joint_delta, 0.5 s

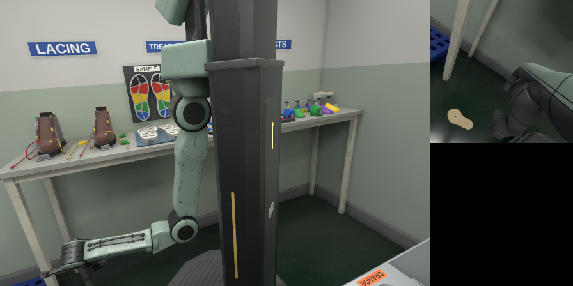R joints -50 4 93 -39 -98 88, 452 236 383, 2 -3 -100, 72 -69 3, 29, tips 22 23 128, 22 89 131, 8 52 89, -13 48 79. Torso joints 292. Base. Camera -320 540 1111, 48 -82 -31, -87 -49 -7

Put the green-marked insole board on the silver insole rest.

R500500507499494496501t500500500i500500500m500500500r500500500 T479 B500500500
